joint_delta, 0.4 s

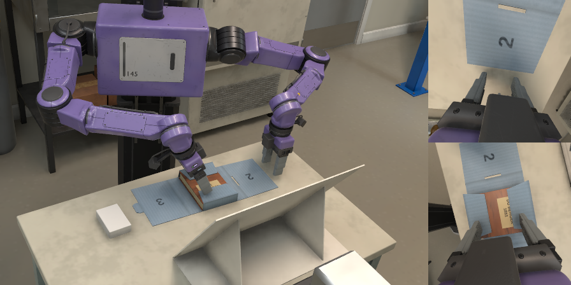R joints 77 8 99 81 -61 -90 -15, 458 130 47, -15 40 -91, 93 36 0, 85. L joints 148 102 28 130 -64 -111 1, 364 365 25, 2 -2 -100, -94 -35 -1, 56. Torso joints 721. Camera 1600 -55 1010, -80 15 -58, 11 99 10

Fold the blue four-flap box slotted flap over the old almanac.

R498500499500496503500500 L497494486496482512490500
